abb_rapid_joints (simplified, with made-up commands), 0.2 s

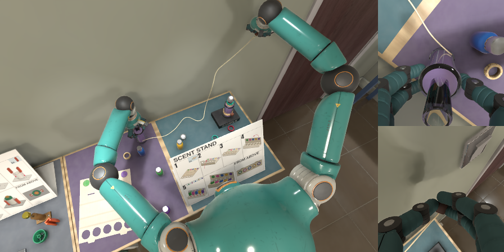R joints 150 64 -119 62 96 -77 148, 671 -383 433, 53 -36 -76, -59 -81 -2, 2, tips 0 -12 145, 12 3 144, -12 11 147. L joints 98 55 -69 67 -90 91 165, 615 252 92, -1 1 -100, -67 74 1, 40, tips 0 30 145, 12 -28 146, -12 -28 146. Torso joints 435. Base. Camera 51 173 1022, 46 -16 -87, -38 -92 -3
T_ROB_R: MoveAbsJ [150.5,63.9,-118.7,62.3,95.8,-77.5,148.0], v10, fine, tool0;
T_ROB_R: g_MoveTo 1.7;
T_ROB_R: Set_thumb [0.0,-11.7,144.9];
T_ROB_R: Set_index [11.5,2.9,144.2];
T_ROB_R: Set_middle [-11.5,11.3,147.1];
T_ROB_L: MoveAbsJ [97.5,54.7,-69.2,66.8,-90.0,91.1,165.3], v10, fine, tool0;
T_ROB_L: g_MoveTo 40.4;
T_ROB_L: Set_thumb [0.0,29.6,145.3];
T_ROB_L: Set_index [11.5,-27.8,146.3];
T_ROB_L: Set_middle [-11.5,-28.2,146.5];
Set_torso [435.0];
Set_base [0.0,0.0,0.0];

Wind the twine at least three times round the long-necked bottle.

T_ROB_R: MoveAbsJ [148.5,66.9,-119.6,61.3,92.6,-75.3,146.0], v300, fine, tool0;
T_ROB_R: g_MoveTo 0.0;
T_ROB_R: Set_thumb [0.0,-3.0,141.5];
T_ROB_R: Set_index [11.5,3.0,144.4];
T_ROB_R: Set_middle [-11.5,-3.4,140.3];
T_ROB_L: MoveAbsJ [97.5,54.6,-69.2,66.7,-90.0,91.1,165.3], v10, fine, tool0;
T_ROB_L: g_MoveTo 25.6;
T_ROB_L: Set_thumb [0.0,14.8,141.8];
T_ROB_L: Set_index [11.5,-15.5,143.3];
T_ROB_L: Set_middle [-11.5,-13.8,142.7];
Set_torso [435.9];
Set_base [-0.1,0.2,0.0];
